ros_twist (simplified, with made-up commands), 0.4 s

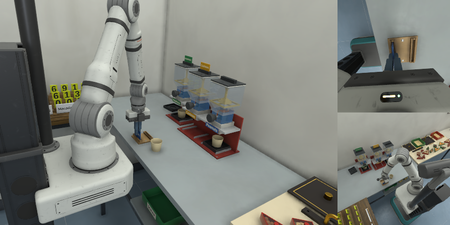R 336 242 46, 0 0 -100, 100 -1 0, 3. Base. Camera -104 -694 585, 51 77 -38, 85 -52 7

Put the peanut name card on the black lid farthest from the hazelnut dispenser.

twist: {linear: {x: 0.013, y: -0.016, z: 0.098}, angular: {x: 0.00, y: 0.00, z: 0.00}}
gripper: {position: 0.000}
cmd_vel: {linear: {x: 0.000, y: 0.000}, angular: {z: 0.000}}
